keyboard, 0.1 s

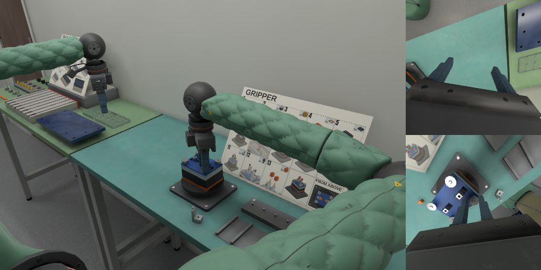R -23 512 796, 0 100 0, 23 0 -97, 24. L -378 423 1087, 0 100 0, -29 0 96, 88. Camera 1487, -2 46 89, 100 5 0

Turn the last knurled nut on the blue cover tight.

R> a1 q12
